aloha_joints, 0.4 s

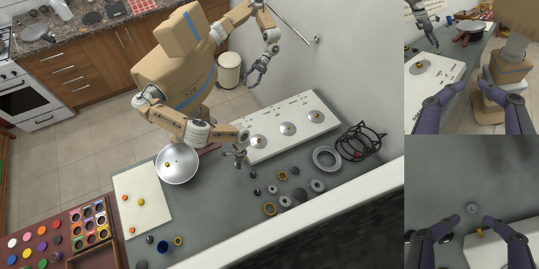R joints 100 3 -128 73 -56 19 33, 449 -141 872, 0 0 -100, -64 77 0, 38, tips 0 -28 146, 0 27 146. L joints -50 101 30 119 -33 44 132, 264 252 1005, -10 -84 -53, -99 12 0, 18, tips 0 18 146, 0 -17 147. Torso joints 527. Base. Camera 606 -525 1970, -34 33 -88, 80 60 -8
[-0.869, 1.755, 0.523, 2.086, -0.578, 0.776, 2.309, 0.15, 0.000, 0.018, 0.146, 0.000, -0.017, 0.147, 1.751, 0.053, -2.238, 1.276, -0.973, 0.338, 0.581, 0.30, 0.000, -0.028, 0.146, 0.000, 0.027, 0.146, 0.527, 0.000, 0.000, 0.000]

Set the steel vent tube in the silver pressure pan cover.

[-0.865, 1.753, 0.524, 2.087, -0.581, 0.777, 2.310, 0.14, 0.000, 0.018, 0.146, 0.000, -0.017, 0.147, 1.644, 0.046, -2.209, 1.198, -0.981, 0.269, 0.530, 0.30, 0.000, -0.027, 0.146, 0.000, 0.027, 0.146, 0.526, 0.000, 0.000, 0.000]
